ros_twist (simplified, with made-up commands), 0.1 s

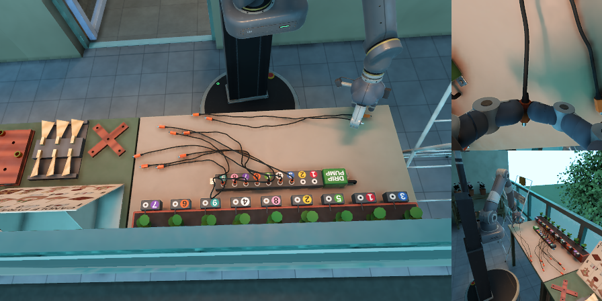R 498 294 85, 33 -5 -94, -75 59 -29, 3, tips 0 -16 158, 30 101 174, 0 11 160, -30 102 173. Base. Camera 961 -172 1009, -42 0 -91, 13 99 -7

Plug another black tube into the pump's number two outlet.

twist: {linear: {x: 0.092, y: -0.007, z: 0.076}, angular: {x: -0.57, y: -0.15, z: 0.36}}
gripper: {position: 0.000}
thumb: {thumb_x: 0.000, thumb_y: 0.000, thumb_z: 0.000}
index: {index_x: 0.000, index_y: -0.016, index_z: 0.009}
middle: {middle_x: 0.000, middle_y: 0.000, middle_z: 0.000}
ring: {ring_x: 0.000, ring_y: -0.018, ring_z: 0.010}
cmd_vel: {linear: {x: 0.000, y: 0.000}, angular: {z: 0.00}}
